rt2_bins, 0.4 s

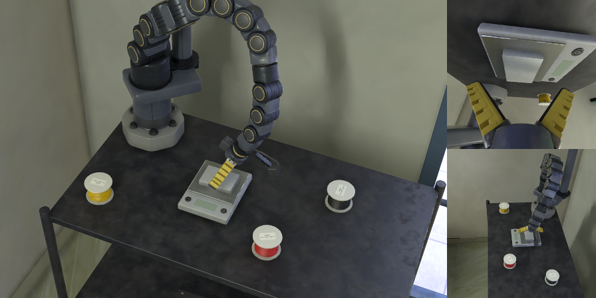R 273 89 76, -33 -33 -88, 71 -71 0, 88. Camera 1449 -421 1368, -66 29 -69, 38 93 2

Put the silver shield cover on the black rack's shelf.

0 124 127 108 128 128 128 42
